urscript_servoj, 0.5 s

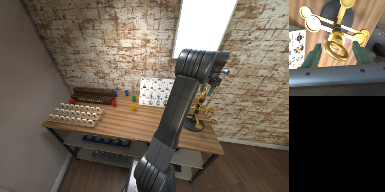R joints 28 37 51 0 92 -137, 544 -327 1117, 0 1 -100, -94 -33 0, 65. Torso joints 429. Base. Head 9 36. Camera -81 12 1487, 80 12 -58, 15 -99 0
servoj([0.4846, 0.6472, 0.8977, 0.0072, 1.6016, -2.3900])
rq_move(105)
set_torso([0.429])
set_base([0.000, 0.000, 0.0000])
set_head([0.1489, 0.6196])

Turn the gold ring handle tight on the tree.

servoj([0.4846, 0.6483, 0.8946, 0.0079, 1.6066, -2.9637])
rq_move(191)
